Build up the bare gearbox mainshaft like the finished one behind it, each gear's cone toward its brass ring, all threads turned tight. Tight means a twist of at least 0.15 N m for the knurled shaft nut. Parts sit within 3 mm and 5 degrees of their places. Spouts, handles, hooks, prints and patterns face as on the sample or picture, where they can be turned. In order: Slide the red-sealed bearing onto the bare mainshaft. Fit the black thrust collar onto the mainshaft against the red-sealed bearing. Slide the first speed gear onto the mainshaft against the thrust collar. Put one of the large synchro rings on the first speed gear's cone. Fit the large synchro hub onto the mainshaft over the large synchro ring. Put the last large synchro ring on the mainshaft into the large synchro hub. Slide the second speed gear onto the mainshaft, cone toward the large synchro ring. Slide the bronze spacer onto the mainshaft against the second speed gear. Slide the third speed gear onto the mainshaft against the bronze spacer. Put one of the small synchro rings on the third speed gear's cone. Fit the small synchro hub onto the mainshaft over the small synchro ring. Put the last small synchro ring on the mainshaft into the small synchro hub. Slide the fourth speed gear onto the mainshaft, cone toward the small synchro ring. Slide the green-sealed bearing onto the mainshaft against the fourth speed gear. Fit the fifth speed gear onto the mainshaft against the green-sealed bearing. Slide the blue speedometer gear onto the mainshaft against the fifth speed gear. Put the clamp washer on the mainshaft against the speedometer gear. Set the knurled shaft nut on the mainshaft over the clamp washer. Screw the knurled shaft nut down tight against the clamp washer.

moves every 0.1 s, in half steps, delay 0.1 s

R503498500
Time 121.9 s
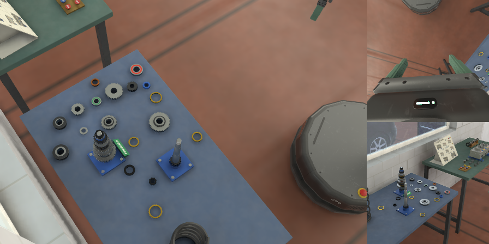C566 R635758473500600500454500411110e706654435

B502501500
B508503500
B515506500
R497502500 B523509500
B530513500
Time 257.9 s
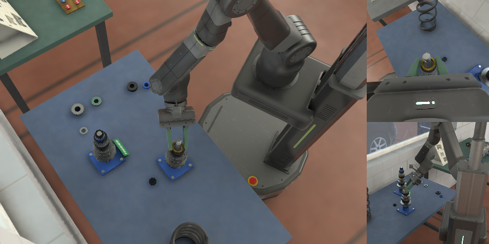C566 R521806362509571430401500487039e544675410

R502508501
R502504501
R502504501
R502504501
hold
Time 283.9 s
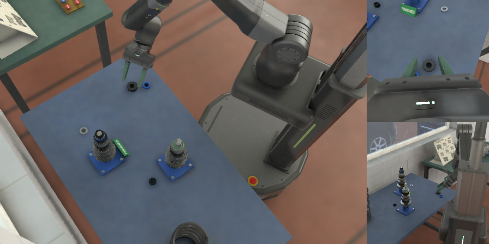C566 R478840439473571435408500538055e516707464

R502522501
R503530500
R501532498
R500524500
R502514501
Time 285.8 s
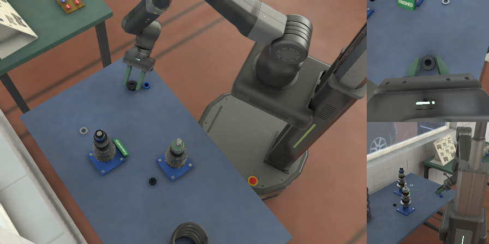C566 R478844439473571435408500538042e515708464

R519416467499492502500
R530420447499488502500
R537430435500484500500
R542436429500482500500
R543440424498482499500
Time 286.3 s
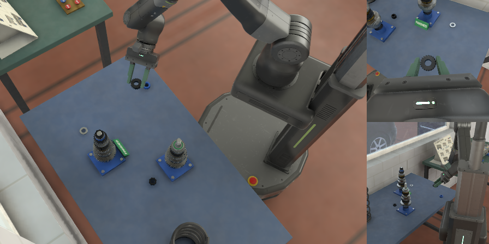C566 R484825428479571433405500530042e523693455

R543440424498482499500
R542440426500482500500
R543440427499482502500
R545440426499482502500
R543440427500480500500
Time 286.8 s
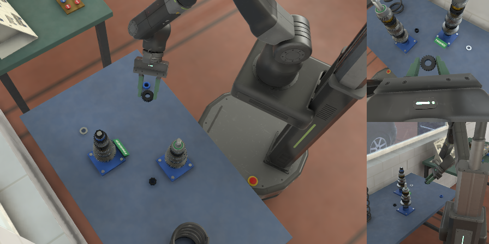C566 R496808407490571430401500513042e534678440

R543440427498480499500
R543440427498482499500
R545442426500482500500
R546446424500484500500
R546456421498486499500
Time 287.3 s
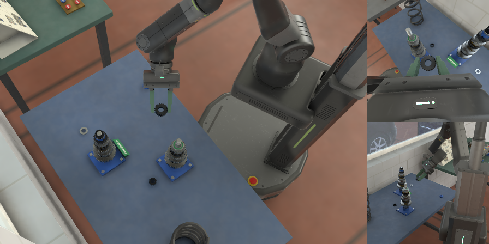C566 R509791384504571430400500494042e553665425

R547470420497490500500
R543486427499494502500
R536498439
R524502458
R516500477
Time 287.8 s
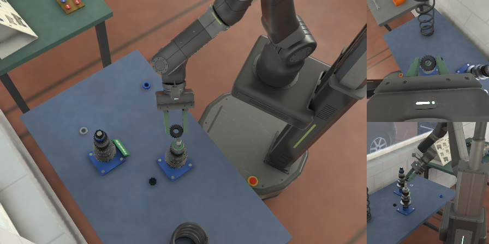C566 R519786366509571430401500487042e560663418

R508498491
hold
hold
hold
hold
hold
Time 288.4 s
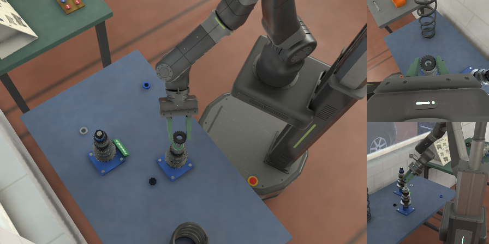C566 R521786362509571430401500487042e561663416

hold
R502500501
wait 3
R502510501
R502522501
R500530500
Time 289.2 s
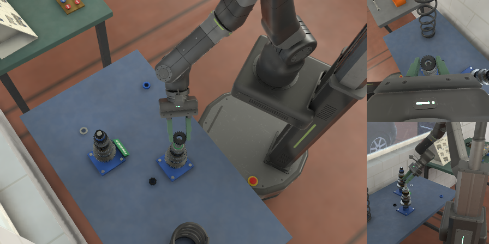C566 R521788362509571430401500487042e560663416

R502532501
R502530501
R503526500
R501522498
R503520497
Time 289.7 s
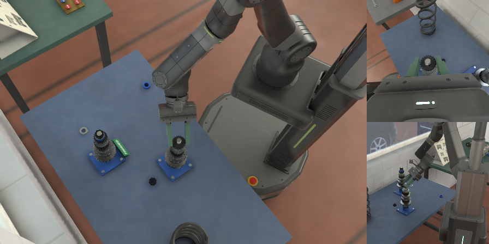C566 R521797362509571430401500487042e552668412

R503520497
R501520498
R501520498
R501520498
R501518498
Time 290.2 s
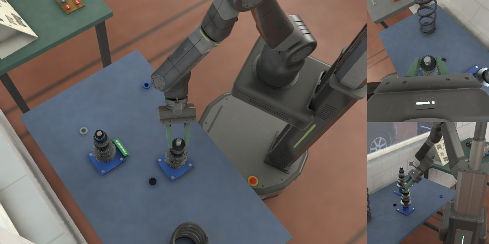C566 R521800362509570430401500487042e549671412

R503520497
R503522497
hold
hold
R503510497
R503502497503500500512
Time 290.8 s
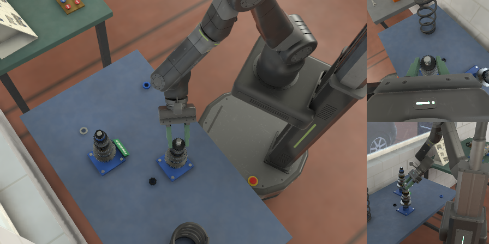C566 R521800362509570429401499487042e549671412

R503500497
hold
hold
hold
hold
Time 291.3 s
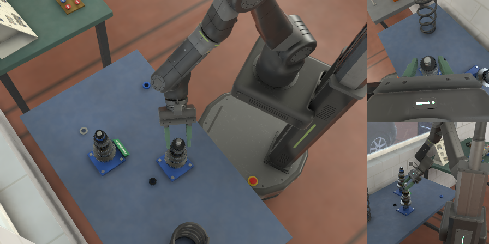C566 R521800361509571430401500487054e549671411

R502496504
R500492513
R497486529
R493476553
R488472575500500500488
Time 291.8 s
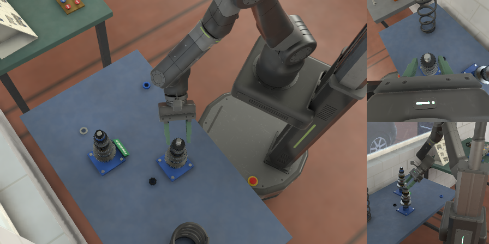C566 R520797368509571430401500487054e551668416

R480486589
R473510594
R467526594
R464534592
R465538590
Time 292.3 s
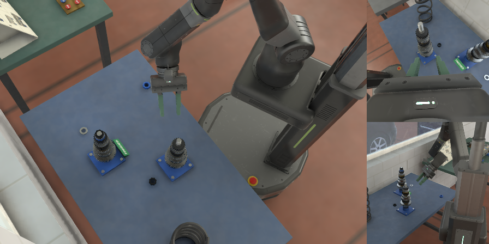C566 R513799391509571430401500487042e546670427

R465540590
R467538592
R465538590
R465538590
R465538590
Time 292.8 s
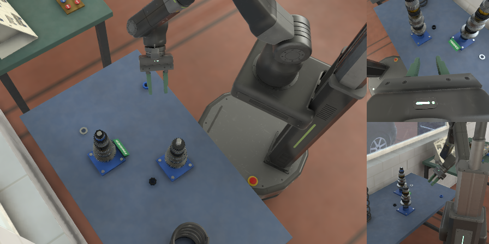C566 R503810416509571430401500487042e532680443

R467540589
R468546584
R473560571
R480576556
R489580532
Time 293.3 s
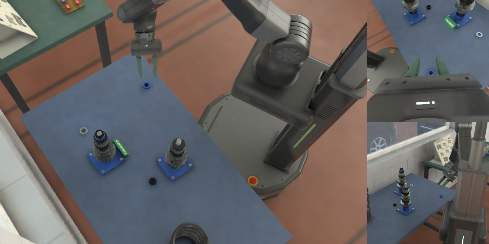C566 R494824438509571430401500487042e522695459

R497572513
R500552503
R500530500
R501512498
hold
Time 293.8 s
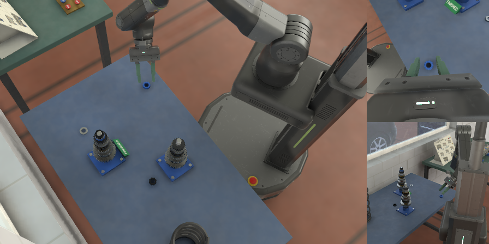C566 R493839442509571430401500487042e514709464

hold
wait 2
R502500501
R502502501
R503510500
R501520498
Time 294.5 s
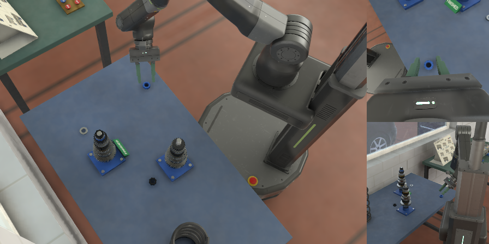C566 R493840442509571430401500487042e514710464

R500530500
R502534501
R502524501
R501512498
R501504498
